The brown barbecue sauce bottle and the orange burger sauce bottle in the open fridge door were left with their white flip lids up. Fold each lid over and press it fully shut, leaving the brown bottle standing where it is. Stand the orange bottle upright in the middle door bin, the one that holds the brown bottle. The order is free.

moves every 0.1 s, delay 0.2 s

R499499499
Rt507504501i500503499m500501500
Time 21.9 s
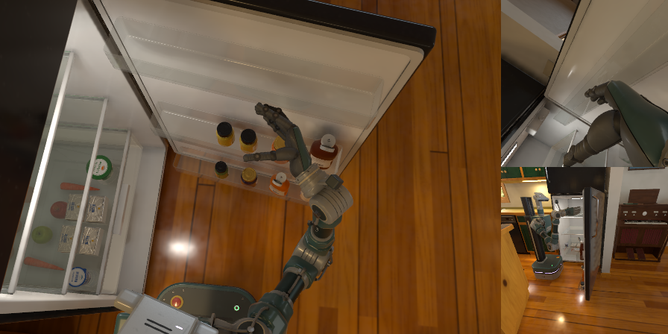C572 R502705337403489523524496597096t515488623i521606624m504606625r487607622l472604602e542792281

Rt537527501i501509496m500509499r500504499
Rt558557487i503525486m500522495r499513495l497504497
Rt551582467i505530479m500539482r497528485l494509493
Rt511588453i505530475m500536479r496531480l490516486
Rt486563463i503516485r496522484l491516485
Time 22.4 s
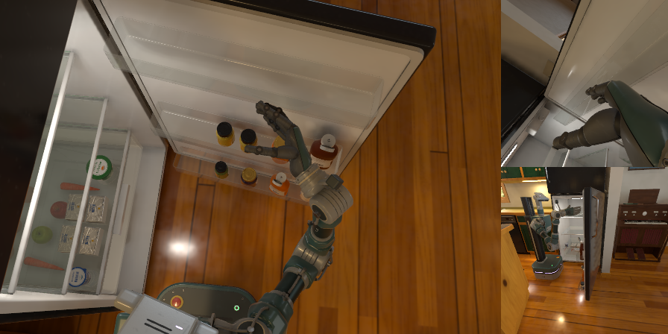C572 R502705337403489523524496597083t564524620i523621617m504622623r487615619l471605602e542792281

Ri501506494m501507495r498509492l494508492
Rt488510495i499499501m501502498
R499500500t495494506i493475519m500475514r500491507l499499500
Rt492479512i491442527m500431510r502445520l502477512
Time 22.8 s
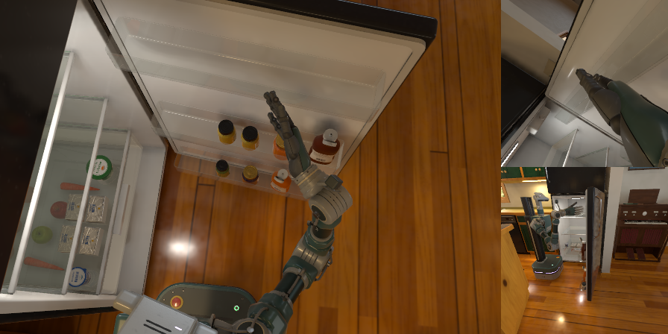C572 R502705337403489523524496597030t563599577i526641601m504646609r483642601l462619590e542792281

Rt483465511i493421519m501406476r506407496l510439505
Rt471456501i497438506m502428455r507415461l515425476
Rt472463493m502468458r504453447l512448456
Rt481477494i500490498
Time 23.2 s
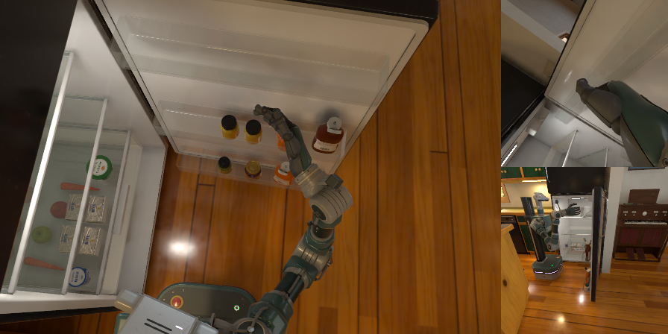C572 R502705337403489524524496597000t547576589i517573629m505559608r488566613l469573605e542792281

Rt490489498m500498493l503498487
R499500499t496495498i500495499m500499495r500500497l501500495
R502505498500503497500t498497498i501494498
R507514497500507494500m500500498
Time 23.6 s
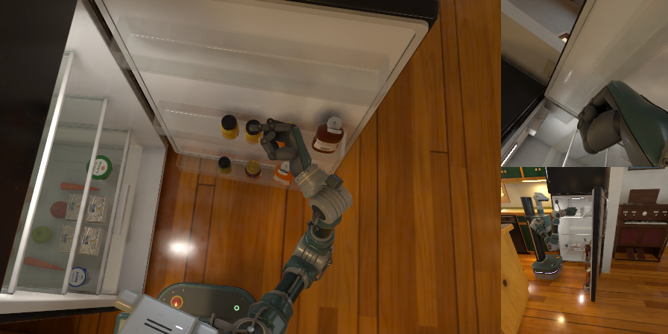C572 R502705337403489524524496597000t523546582i517554626m506543577r490540567l477538562e542792281

R511522497499510490500t499500499
R512527497498512488500i500499500
R513529496497513487500e513510477
R513530496497514488500
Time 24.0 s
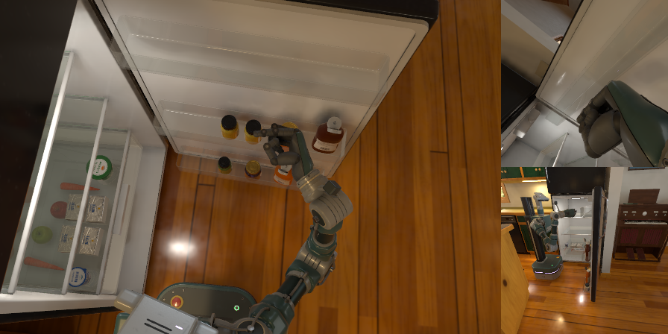C572 R506712337406498533534494594000t521544580i518548624m506543574r490541567l478538560e547795274

R513530497496514488500
R514529497496513487500
R515529497495513487500
R517529498495513487500e509506477
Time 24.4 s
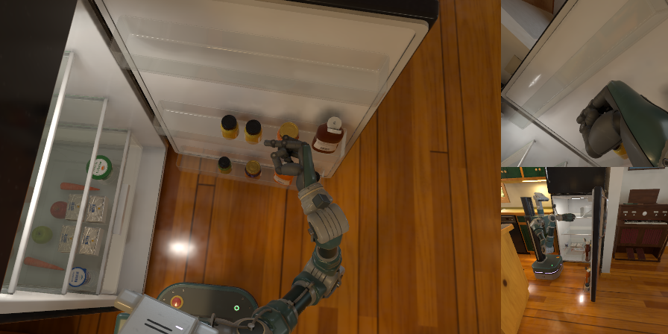C572 R511723336414514549548491587000t521544580i517547624m506543574r490541567l478538560e550798266

R519529499495513487500
R521529499495512487500i500501500
R523529500495512486500
R526528501495512486500i500501500
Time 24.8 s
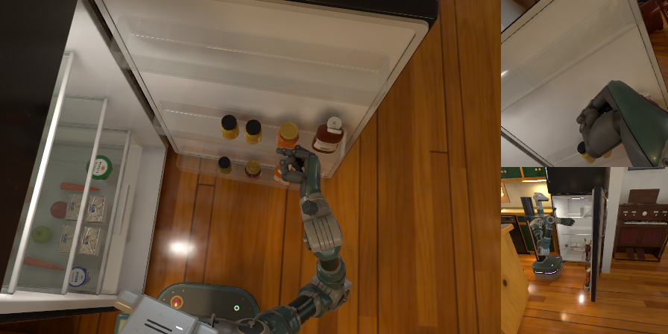C572 R520738336431534563563486577000t521544580i517547624m506543574r490541567l478538560e555801254

R530528501495511486500e506503477
R533528502494510485500i499502501e506502477
R536528503494509484500e507499477
R537527504493508484500e508497477
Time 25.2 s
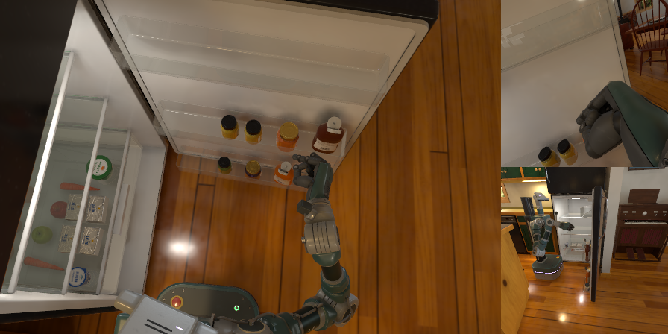C572 R533751337450551570571478567000t521544580i518546624m506543574r490541567l478538560e558802244

R536526503493508486500e508496480
R533522503493507488500e507495485
R523516502495505492500
hold
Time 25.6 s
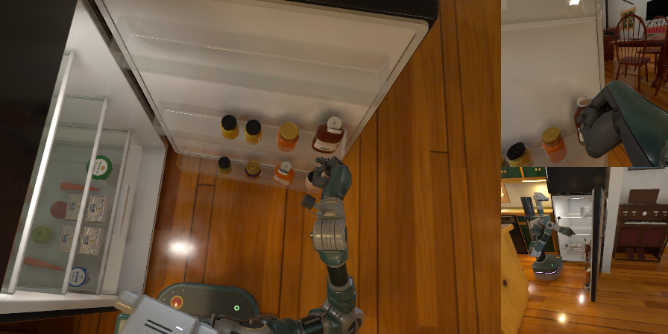C572 R549763338470567568572469562000t521544580i517548625m506543574r490541567l478538560e562800236

hold
hold
hold
hold
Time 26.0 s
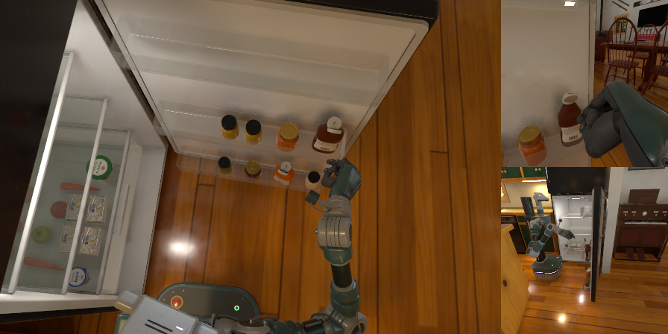C572 R554766339475570567573468561000t521544580i517548625m506543574r490541567l478538560e562800235

hold
R498498499
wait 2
R500500501500499500500
R503501512500496500500
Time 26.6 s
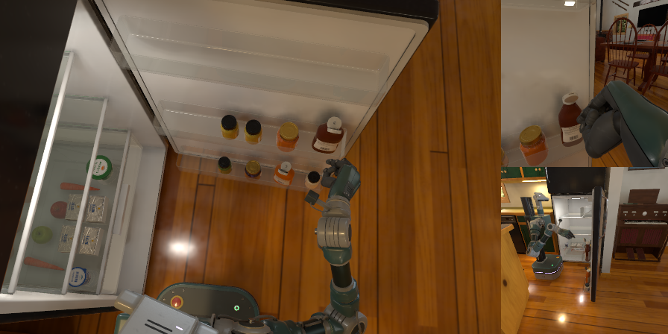C572 R553765339475570567573468560000t521544580i517548625m506543574r490541567l478538560e562800235

R506502524500493500500
R508502531500492499500e504491515
R509501531500492499500e503492518
R508499530500493500500e502492519
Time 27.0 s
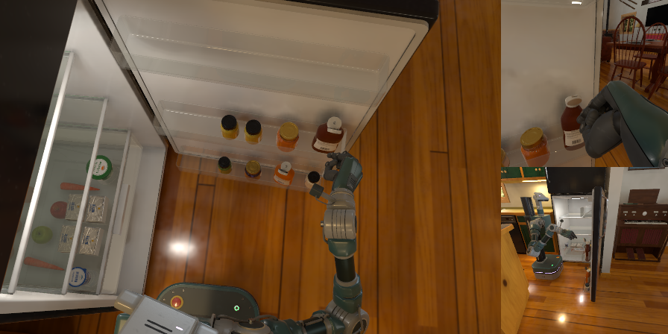C572 R555766347470570564568468566000t521544580i517548625m506543574r490541567l478538560e564797239

R507497528500495500500e501491520
R506495526
R505494524
R504495522
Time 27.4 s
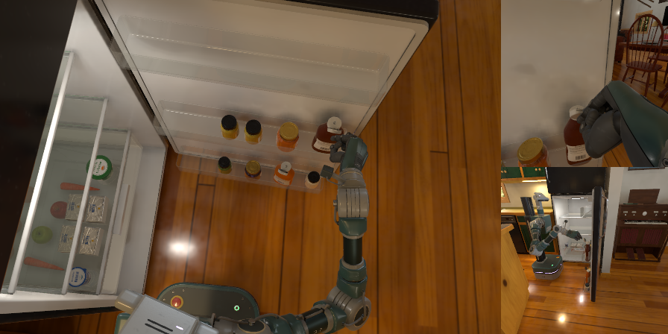C572 R559766359465571561562468572000t521544580i517548624m506543574r490541567l478538560e564793248

R503498521
R503501519501500500500
R503503517
R503507513
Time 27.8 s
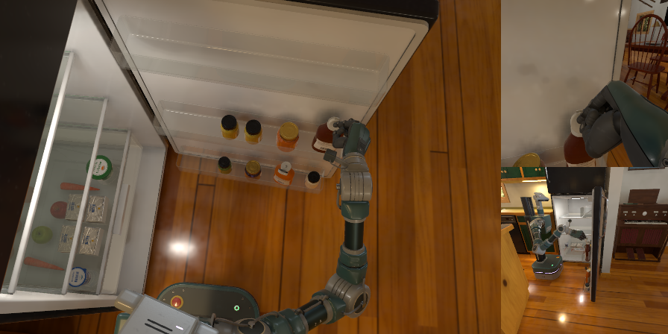C572 R560765368465571562562468572000t521544580i517548624m506543574r490541567l478538560e563791255

R501511508e494506504
R500514504
R500515501
R500516500
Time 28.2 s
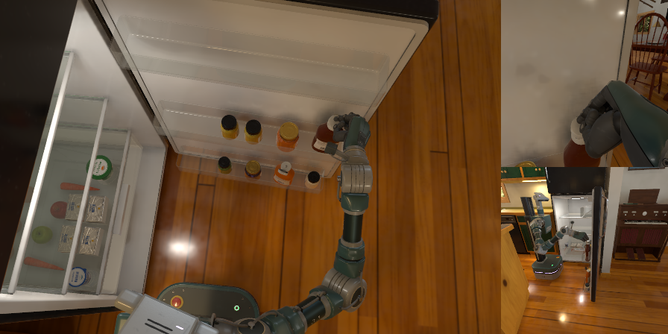C572 R561769372465570562562468571000t521544580i517548624m506543574r490541567l478538560e561792257

R500520500
R500520501
R500517501
R500505502
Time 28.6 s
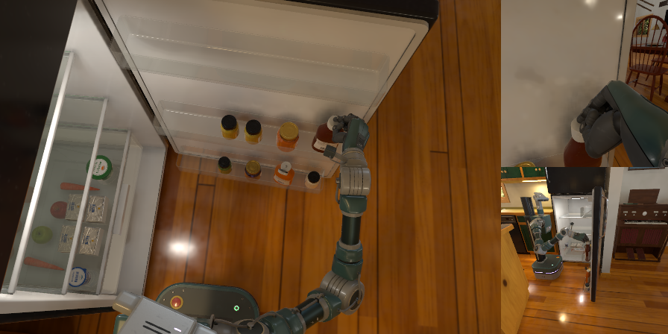C572 R561770372465568565562465570000t521544580i517549625m506543574r490541567l478538560e561794255

R500491500i500498499e502493508
R498482491497502500500i500498499
R495476478499504500500
R493484464500507500500
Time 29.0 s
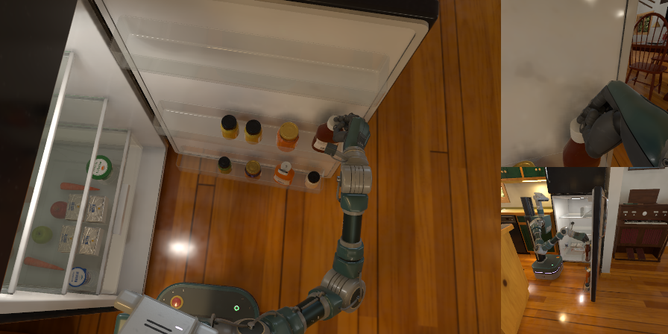C572 R562767371466570562563468571000t521544580i517547624m506543574r490541567l478538560e562792257

R493495457500509500500i500499500e504510471
R493502457500509500500e500514470
R493502462500508500500i500500501e499512474
R495502476500505500500i500501500
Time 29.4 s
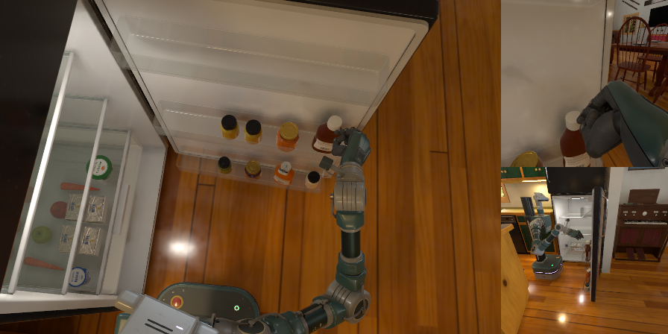C572 R560764355473570566571468563000t521544580i517547624m506543574r490541567l478538560e564794247

hold
hold
R499499500499500500500
hold
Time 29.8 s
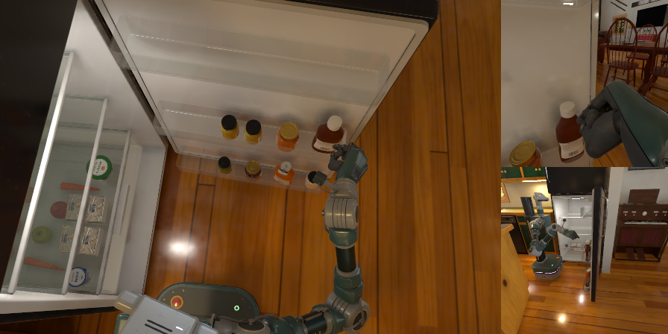C572 R559764350476570567573468560000t521544580i518546624m506543574r490541567l478538560e563796243

Ri500502501
R499503499
R496517498501498499500
R491534497502496499500
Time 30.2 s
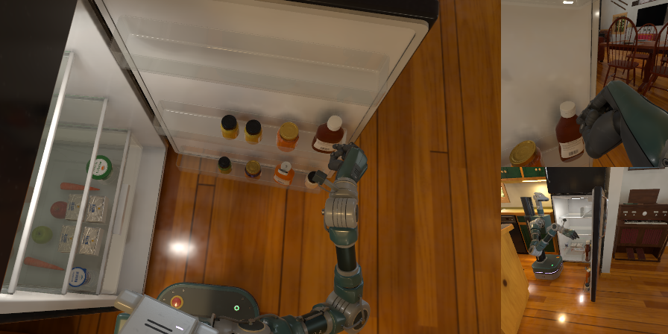C572 R559765350476571567574468560000t521544580i518547624m506543574r490541567l478538560e564796243

R488547496502495499500e482527473
R487552496502495499500e479528471
R487555496502494499500e479525470
R487555496502494499500e480520470
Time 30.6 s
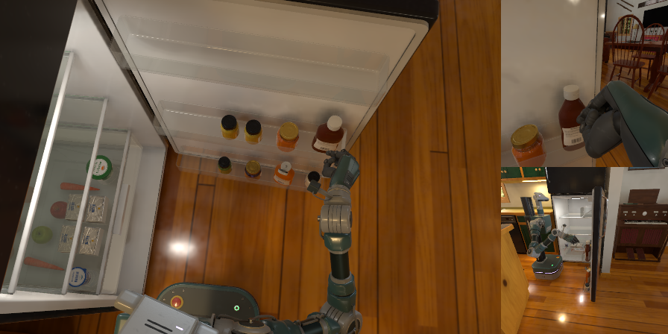C572 R554782349473569567569466564000t521544580i518548624m506543574r490541567l478538560e557805233

R487555496502494499500e482516472
R487554496501495499500e484512475
R487555496501495499500e486510478
R487555497501495499500e488507482
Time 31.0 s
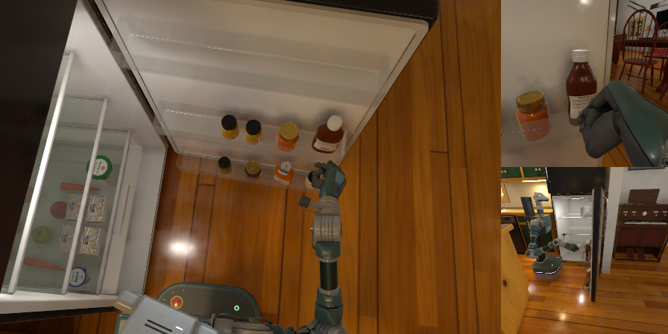C572 R549805347468568566563463568000t521544580i518548624m506543574r490541567l478538560e550813221

R488555498501494500500e492504486
R488554498500495500500e495502491
R488555498499495500500e498501495
R488554499499495500500
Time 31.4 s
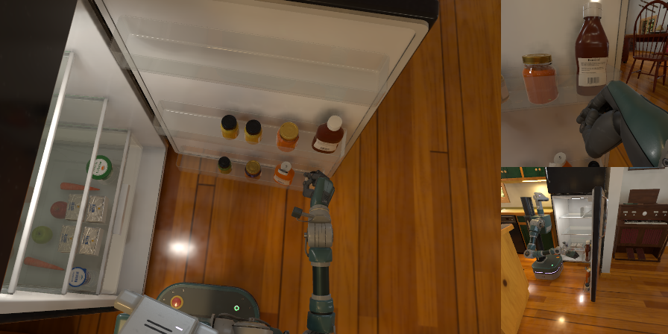C572 R544828346464568564558462573000t521544580i518548624m506543574r490541567l478538560e546815215

R489555500499495501500
R488554500498496501500
R488554500497496500500
R488553501497496500500
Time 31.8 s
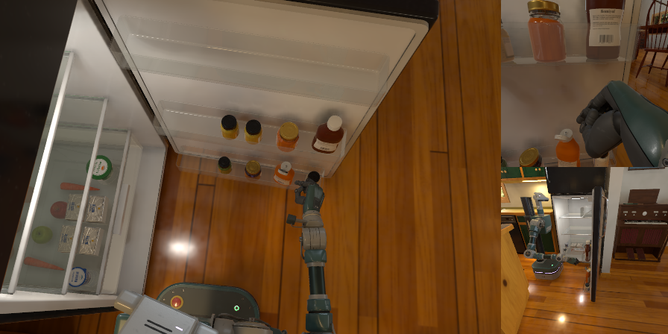C572 R539851346459569560553464577000t521544580i518548625m506543574r490541567l478538560e546815217

R491548501498496500500
R492540500498497501500
R495523500499498500500
hold
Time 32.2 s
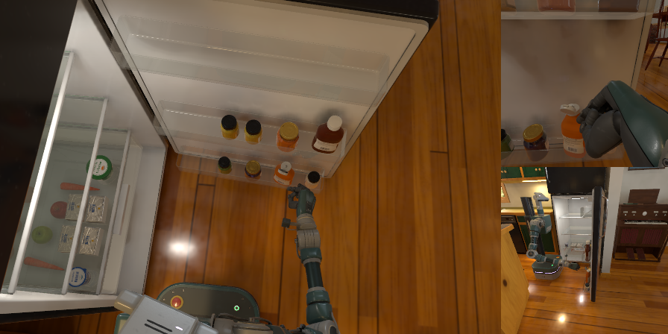C572 R535871346455570555549467581000t521544580i518548625m506543574r490541567l478538560e548814224

hold
R500499499
R499499501
R492498510
R484497521
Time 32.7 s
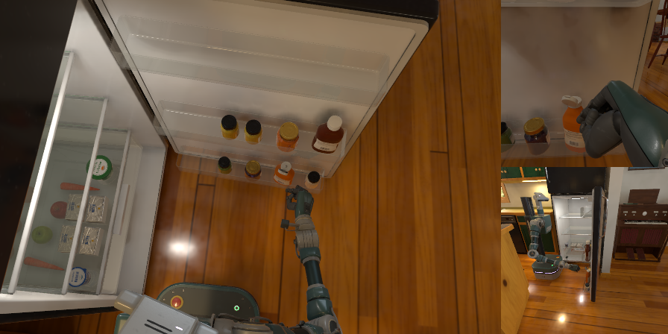C572 R535873346455571555548467582000t521544580i518548625m506543574r490541567l478538560e549814226

R483496528
R488495529
R498493527
R505493524
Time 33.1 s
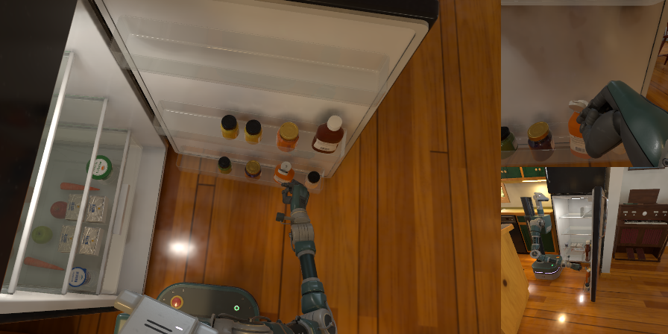C572 R529872355455571555548467582000t521544580i518548625m506543574r490541567l478538560e544817234

R510494522500500500500
R510497521i499501500
R509500519
R509503517
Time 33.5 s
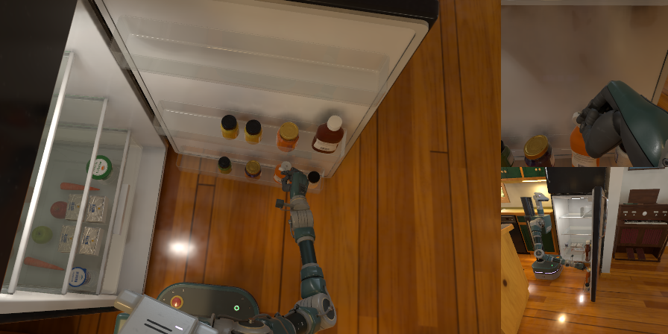C572 R531870365455570555548468582000t521544580i518547624m506543574r490541567l478538560e546812245

R506507513
R504510509i500502501
R501514502
R500515497
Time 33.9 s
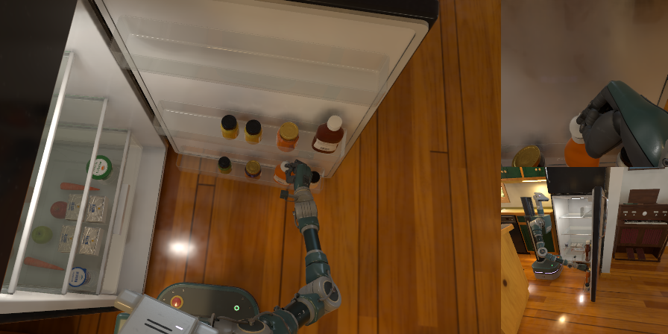C572 R535873371455570555548468582000t521544580i517546624m506543574r490541567l478538560e547808254

R498515495
R498517494
R498516494
R498514495
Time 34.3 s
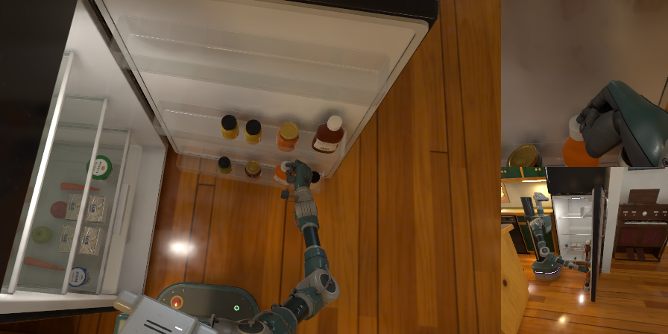C572 R535876372454569556548466581000t521544580i518549625m506543574r490541567l478538560e546808257

R499502498i499498499
R500488500
R504480496497501501500i499497499
R508476490497502504500
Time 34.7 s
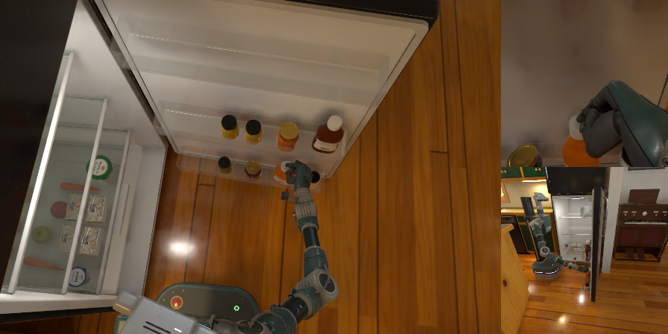C572 R535876371455570555548467581000t521544580i517549625m506543574r490541567l478538560e547808255

R516488479494503507500i500500501
R523499475493503510500
R525505475493503511500
R522505479493503509500
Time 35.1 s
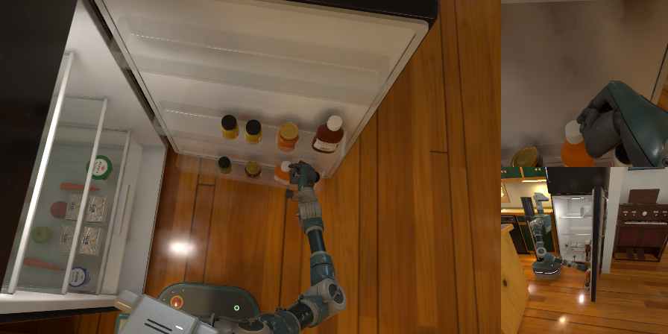C572 R540870366452570552553476581000t521544580i517547624m506543574r490541567l478538560e555804248

R513503486495502505500
hold
hold
hold
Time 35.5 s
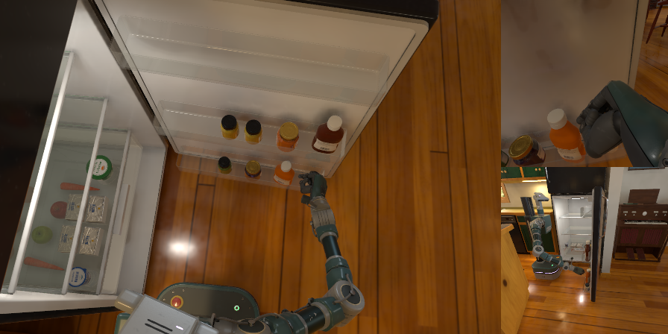C572 R548872359446569549558488581000t521544580i517547624m506543574r490541567l478538560e561797247

hold
Rt500500508i499510503m500500505
Rt498493528i499528505m499503520r500498513l500499505
Rt496469543i500545503m498523542r499508537l500501527
Rt495446534i503545498m498555544r497544553l497525546
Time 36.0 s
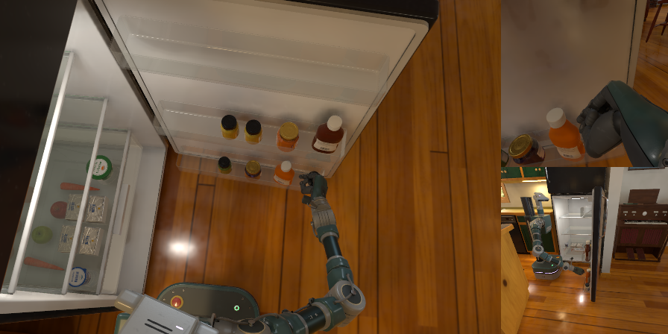C572 R548872359446569548557488581000t521544584i517552626m506543577r490540567l478538560e561797247

Rt496451516i502528497m499553530r498561542l493560538
Rt498472501i504518496m500536509r499552518l494562516
Rt499490497m500517500r500530500l498537499
Rt500496499m500509499r500513498l501514495
